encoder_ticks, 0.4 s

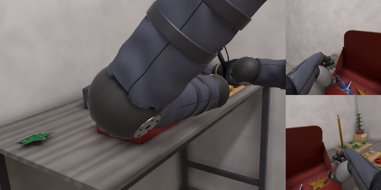R joints -4 15 -24 105 -47 -36 113, 559 -145 907, 73 42 -54, 65 -67 36, 27, tips 15 25 124, 21 67 125, 4 68 125, -12 68 122, -27 71 109. L joints 39 22 -90 99 -37 -94 152, 539 55 906, 80 -27 -54, -51 -78 -36, 27, tips 15 -25 124, 21 -67 125, 4 -68 125, -12 -68 121, -28 -70 110. Torso joints 775. Base. Camera -12 593 1148, 66 -69 -28, -73 -68 -6
2006,2218,1773,3246,1508,1642,3330,27,15,25,124,21,67,125,4,68,125,-12,68,122,-27,71,109,2495,2301,1024,3174,1631,979,3782,27,15,-25,124,21,-67,125,4,-68,125,-12,-68,121,-28,-70,110,775,0,0,2048

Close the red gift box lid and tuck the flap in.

1978,2242,1777,3296,1521,1626,3318,25,15,27,124,21,66,125,4,66,125,-12,68,121,-27,69,109,2461,2342,1055,3260,1606,968,3730,23,15,-29,124,21,-65,125,4,-64,125,-12,-65,121,-27,-65,110,776,0,0,2048
